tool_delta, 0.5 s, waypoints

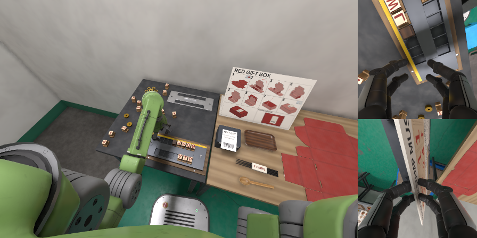R 656 422 -214, 34 93 -15, 0 16 99, 0, tips 18 -7 146, 18 7 146, -18 7 146, -18 -6 146. L -102 646 354, 0 100 -1, -65 -1 -76, 40, tips 19 28 147, 18 -28 147, -18 -28 147, -18 28 147. Base. Head 8 55. Camera 1540, 0 82 57, 100 0 0

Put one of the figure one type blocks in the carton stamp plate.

R500500498501500500501t501525485i499464476m499465478r499537472 L350472499501499552501t500500500i500499500m500501499r500499499 B500500500
